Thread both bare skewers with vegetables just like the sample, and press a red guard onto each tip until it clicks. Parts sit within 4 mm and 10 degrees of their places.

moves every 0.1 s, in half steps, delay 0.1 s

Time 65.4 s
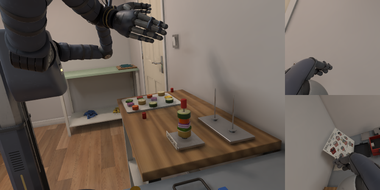C516 R514491399589543517518502402096t515488623i521606624m504606625r487607622l472604602e452460340 L508462496585531458449536422096t515512623i521394624m504394625r487393622l472396602e442509557

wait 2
R500500496
R500502489502504501500
R499504480504506501500e491506490
R500504474506508500500e485510483
R499508470508508501500e482516480
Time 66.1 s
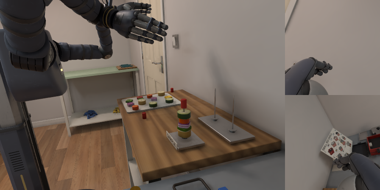C516 R514492395589543515515504401096t515488623i521606624m504606625r487607622l472604602e451461339 L508462496585531458449536422096t515512623i521394624m504394625r487393622l472396602e442509557

R500510463510510502500e481522477
R499514459511512504500e480526475
R498520456515514506500e479532472
R497524458517514505500e480538470
R497530460517512505500e481544473
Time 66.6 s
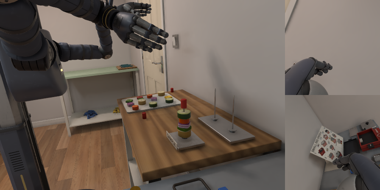C516 R514496384589545511504516401096t515488623i521606624m504606625r487607622l472604602e445468332 L508462496585531458449536422096t515512623i521394624m504394625r487393622l472396602e442509557

R496536462519512507500e481550471
R497544469522510509500e484556474
R498550478524508510500e489562478
R498554488525506512500e496566483
R501556503525504512500e506568490
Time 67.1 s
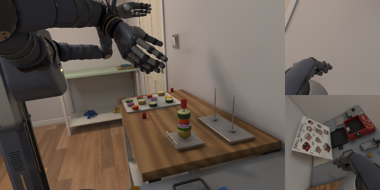C516 R513508376586549513493536407096t515488623i521606624m504606625r487607622l472604602e441483325 L508462496585531458449536422096t515512623i521394624m504394625r487393622l472396602e442509557

R503558519527500513500e513570494
R504560534527494513500e520574504
R503556551525490512500e530576510
R504552566525488512500e542570523
R505544584523482512500e550558531
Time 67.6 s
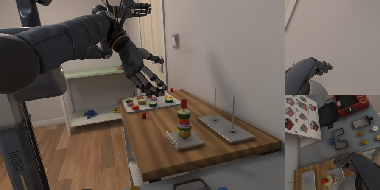C516 R513524386579554530491557419096t515488623i521606624m504606625r487607622l472604602e445504325 L508462496585531458449536422096t515512623i521394624m504394625r487393622l472396602e442509557

R504538598519478512500e559554536
R500530608516474509500e563544547
R492520615514470508500e565532552
R487512620510468506500e569518558
R482504620505468504500e573504566
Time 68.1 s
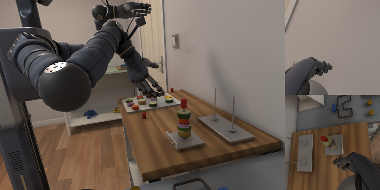C516 R512533416563554556503570428096t515488623i521606624m504606625r487607622l472604602e462517336 L508462496585531458449536422096t515512623i521394624m504394625r487393622l472396602e442509557

R476498618499466502500e571490570
R470494613496464499500e565476569
R464492606493466495500e562466572
R462492595488468493500e557456579
R460494583484468491500e547446575
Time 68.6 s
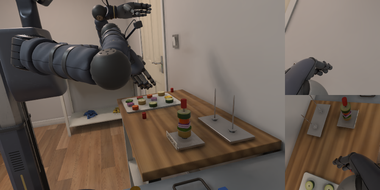C516 R504532448543556571527567431096t515488623i521606624m504606625r487607622l472604602e481513356 L508462496585531458449536422096t515512623i521394624m504394625r487393622l472396602e442509557

R463494571481470488500e538434571
R465496559479474487500e532430571 Le499498502
R470498548478478485500e522430569
R476500538476480484500e513426564
R482500529477484482500e506424561
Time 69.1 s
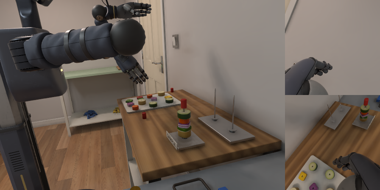C516 R494531465534565568552547429096t515488623i521606624m504606625r487607622l472604602e492496377 L508462496585531458449536422096t515512623i521394624m504394625r487393622l472396602e442509557

R488500519477486482500e497428555
R493498512477488482500e493434549
R498498506477492482500e490436548
R502498501480494481500e485440542
R505496498481496484500e483446536
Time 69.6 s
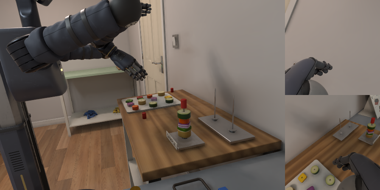C516 R492532468539573556566521428096t515488623i521606624m504606625r487607622l472604602e491476392 L508462496585531458449536422096t515512623i521394624m504394625r487393622l472396602e442509557

R508494497484498485500e482450529
R509494495486498486500e483460526
R507494494487498488500e485470520
R506494496490500492500e489476517
R506496496494500493500
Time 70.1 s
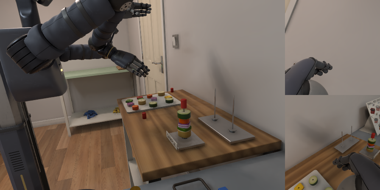C516 R495530467547574547569502428096t515488623i521606624m504606625r487607622l472604602e487464399 L508462496585531458449536422096t515512623i521394624m504394625r487393622l472396602e442509557

R503498497495500496500e493488508
hold
hold
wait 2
Rm500498500
Ri498500500m500481499r500489501l500498501
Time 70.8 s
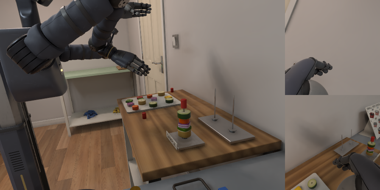C516 R496530466549574545569498428096t515488623i521606624m504606625r487607622l472604602e485461401 L508462496585531458449536422096t515512623i521394624m504394625r487393622l472396602e442509557

Ri496500500m500456485r500458494l502476507
Ri495500500m502445462r502437467l506446496
Rm502459456r503449447l507439468
Ri498500500m502482469r502476456l505461455
Rr501496479l501489465
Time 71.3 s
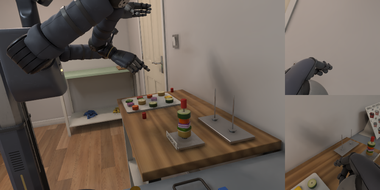C516 R496530467549574545569498428072t515488623i516604624m506546585r490540580l478541587e485461401 L508462496585531458449536422096t515512623i521394624m504394625r487393622l472396602e442509557

Rm500499493l500501483
Rt500501500i500499500r500501495
R501512503500496500500t500509501i500491501r500501496l501500497
R501530509497490501500t500513501i500489501
R500556517495482502500t500515501i500485501
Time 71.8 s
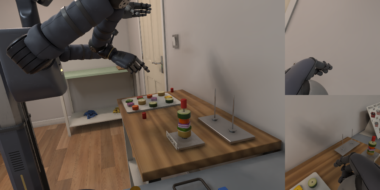C516 R496532467548575546571498429063t515493624i516599625m506543575r490540566l479539560e486462401 L508462496585531458449536422096t515512623i521394624m504394625r487393622l472396602e442509557

R501580524494472504500t500513500i500487500
R500592528493468506500t500505501i500494501m500500499
R500594528491468505500t500516500i500484500m500500497r500500498l500500498e516548526
R500588526492470503500t500505500i500495500m500500499r500500499l500500499e514542523
R499576523494472504500t501515498i501487498m500500498r500500498l500500498
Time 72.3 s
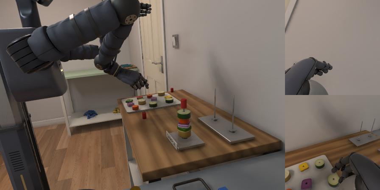C516 R495555474532580551587497451034t515512625i515579626m506544573r490540565l479539559e490473406 L508462496585531458449536422096t515512623i521394624m504394625r487393622l472396602e442509557

R498556516497480503500t500496500i500506500m500500502r500500501l500500501
R498536510497488501500
R500518506499494502500
Ri499503500
hold
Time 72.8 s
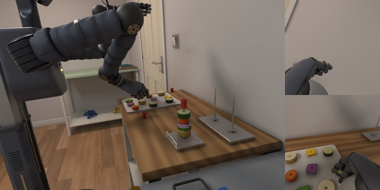C516 R495567478523582553593498463037t515511625i516583626m506543575r490540566l479539559e492481409 L508462496585531458449536422096t515512623i521394624m504394625r487393622l472396602e442509557

hold
R500502500t500501500
R502510505t500505500i500496500
R503520510498498499500
R503522510i500496500
R501522507t500503500i500495500
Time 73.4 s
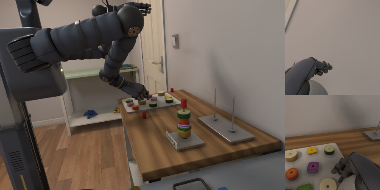C516 R495570479523582553593497464032t515515625i515580626m506543575r490540566l479539560e493483411 L508462496585531458449536422096t515512623i521394624m504394625r487393622l472396602e442509557

R501518503t500503500i500495500
R502514501t500504500i500494500e503522499
R500508500t500505500i500494500e505514493
Rt500505500i500494500e501508498
Rt500501500i500494500
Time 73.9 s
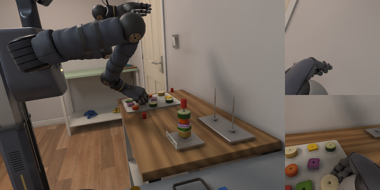C516 R495573480523582552593497464024t515519625i515574626m506543574r490540566l479539560e494487412 L508462496585531458449536422096t515512623i521394624m504394625r487393622l472396602e442509557

Rt500504499i500494499m500500499
Rt500509498i501491498m500500497r500501498l500500498
Rt501514497i502488497r500500497l501500497
R500488500m500500497
R500466500t501514497i501487497m500500497r500500497l501501497
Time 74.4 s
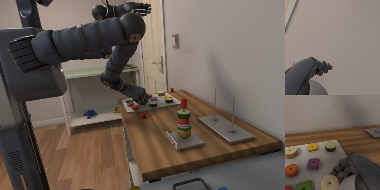C516 R495573480523582552593497464022t515520624i515571626m506543572r490540564l479539557e494488411 L508462496585531458449536422096t515512623i521394624m504394625r487393622l472396602e442509557

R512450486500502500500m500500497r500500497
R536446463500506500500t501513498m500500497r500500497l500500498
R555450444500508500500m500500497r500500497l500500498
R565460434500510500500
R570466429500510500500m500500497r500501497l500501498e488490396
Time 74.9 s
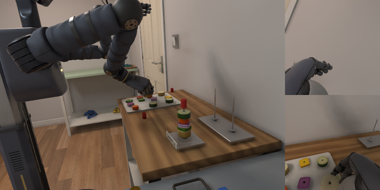C516 R504560471525582551591497459022t515520625i515571625m506544567r490540560l479540554e492478399 L508462496585531458449536422096t515512623i521394624m504394625r487393622l472396602e442509557

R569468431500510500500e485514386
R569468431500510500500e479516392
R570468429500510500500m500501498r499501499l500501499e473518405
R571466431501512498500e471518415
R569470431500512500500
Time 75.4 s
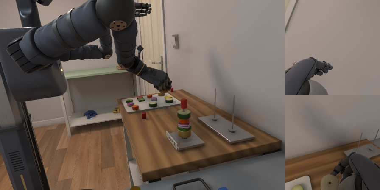C516 R524551451530582549587498451023t515520625i515571625m506544564r490541557l478541552e487479370 L508462496585531458449536422096t515512623i521394624m504394625r487393622l472396602e442509557

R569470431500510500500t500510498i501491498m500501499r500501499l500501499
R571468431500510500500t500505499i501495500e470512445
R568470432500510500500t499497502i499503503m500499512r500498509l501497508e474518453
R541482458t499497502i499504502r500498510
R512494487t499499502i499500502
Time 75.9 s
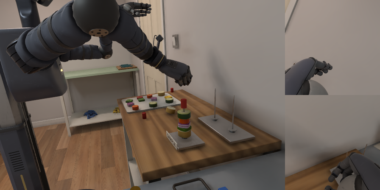C516 R543543433534582546582498443004t515533623i516560625m506543569r490540561l479540555e478483354 L508462496585531458449536422096t515512623i521394624m504394625r487393622l472396602e442509557

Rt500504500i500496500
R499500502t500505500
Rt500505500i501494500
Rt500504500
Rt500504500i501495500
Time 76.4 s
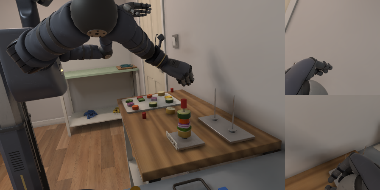C516 R543543432534582546582498443000t515537624i516556626m506544575r490540566l479539559e478483352 L508462496585531458449536422096t515512623i521394624m504394625r487393622l472396602e442509557

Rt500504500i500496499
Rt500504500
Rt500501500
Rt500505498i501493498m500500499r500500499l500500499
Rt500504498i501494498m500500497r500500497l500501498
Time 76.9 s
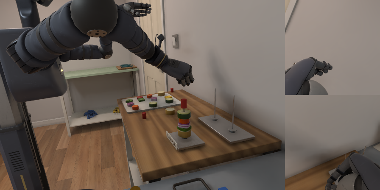C516 R543543432534582546582498443000t515540625i516552626m506544575r490540566l479539559e478483352 L508462496585531458449536422096t515512623i521394624m504394625r487393622l472396602e442509557

hold
Rm500500497r500500497l501500498
R494506504500502500500t500501500i500499500
R484518509503506499500t500489501i499512502m500500501r500500501l501500500
R470538516503512497500t500477501i498530502m500500503r500500502l500500502
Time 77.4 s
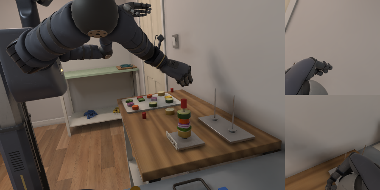C516 R542544433535582546581498442000t515539624i516552626m506544571r490540562l479539557e478483353 L508462496585531458449536422096t515512623i521394624m504394625r487393622l472396602e442509557

R456558523504518495500t500472500i499528500
R449568529505522493500i499523498m500500502r500500502l500500502
R447570530507522494500i500512497r500500502
R450566527506520496500i500505498
R458556524504518495500e531532562
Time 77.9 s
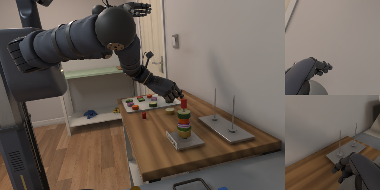C516 R530561439547578543570498428038t515511625i515584626m506544574r490540566l479539559e486491364 L508462496585531458449536422096t515512623i521394624m504394625r487393622l472396602e442509557

R467540517503514497500e521528549
R480526511503508499500e511520530
R489514506501504498500
R496506500500502500500
hold
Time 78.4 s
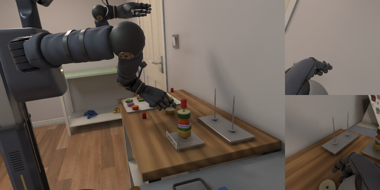C516 R524569443553575540562497422039t515510624i515584625m506544574r490540566l479539559e491498375 L508462496585531458449536422096t515512623i521394624m504394625r487393622l472396602e442509557

R500498500
hold
R503504503t501506500i500495500
R509516506
R512524507t500506500i500495500
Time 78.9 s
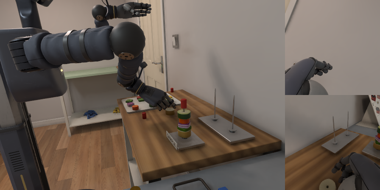C516 R524570443552576540562498422035t515512624i515581625m506544574r490540566l479539559e491498375 L508462496585531458449536422096t515512623i521394624m504394625r487393622l472396602e442509557

R509524504t500504500i500495500
R506520502t500503500i500495500
R502516501t500503500i500495500
R500512500t500504500i500495500
Rt500504500i500495500
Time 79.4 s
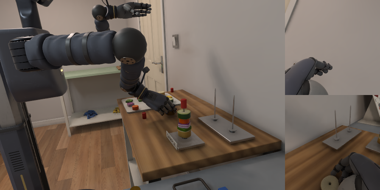C516 R526575444552576540562498422026t515518624i515574625m506544574r490540566l479539559e492501378 L508462496585531458449536422096t515512623i521394624m504394625r487393622l472396602e442509557

Rt500501500i500499500
Rt500504499i500495499m500500499r500500499
Rt500509498i501491498m500500497r500500497l500500497
R500490500t500511498i501488498
R500472500i501489498m500500497r500500497l501500497
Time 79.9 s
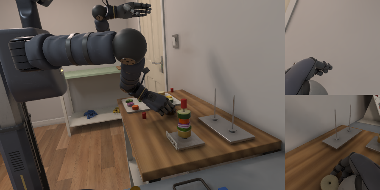C516 R526576444552576540562498422023t515520624i515572625m506544572r490540564l479539558e492502378 L508462496585531458449536422096t515512623i521394624m504394625r487393622l472396602e442509557

R509452493t501512498i501488498m500500497r500500497l501501498
R524436477m500500497l501501498
R540432464m500500497r500500497l500500498
R553438454m500500497l500500498
R559444448m500500497r500501497l500500498
